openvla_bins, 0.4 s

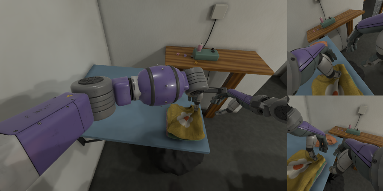R 308 48 541, -43 52 74, 8 -79 60, 43, tips 15 18 124, 21 76 125, 4 76 125, -13 76 122. L 238 39 578, 21 76 61, -28 65 -71, 43, tips 15 -18 124, 21 -76 126, 4 -76 125, -13 -76 122. Base. Head 8 48. Camera 545, 0 -67 -74

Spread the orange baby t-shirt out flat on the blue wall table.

132 120 123 133 138 121 113 128 128 128 128 128 128 128 128 128 128 128 128 114 110 114 150 125 126 115 128 128 128 128 128 128 128 128 128 128 128 128 128 128 128 128 128
